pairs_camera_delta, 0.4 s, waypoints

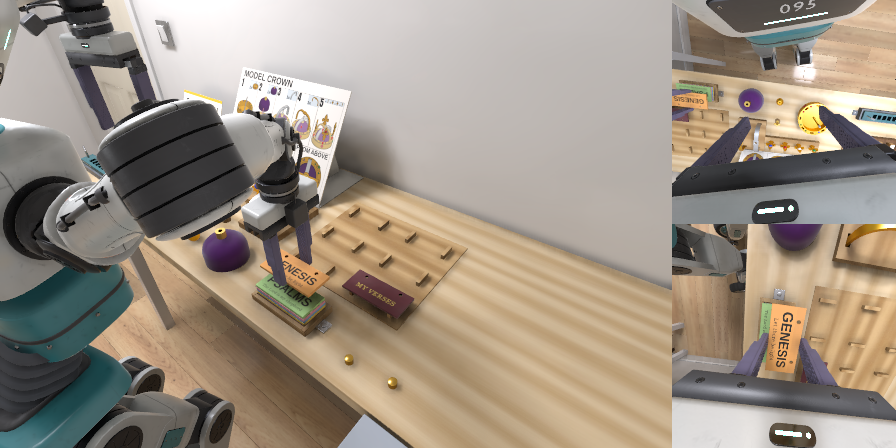R -80 81 730, 6 79 61, 65 -50 58, 57. L -396 -188 754, 6 80 60, -90 -21 37, 128. Base. Camera 580, -6 -80 -60

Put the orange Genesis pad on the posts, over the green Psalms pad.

R: position x=-12 y=+12 z=-15 rotation rx=-0.5 ry=+0.2 rz=+0.4 grip=-4 | L: position x=+0 y=+0 z=+0 rotation rx=+0.1 ry=+0.0 rz=+0.0 | base forward=+0 left=+0 turn_left=+0.0
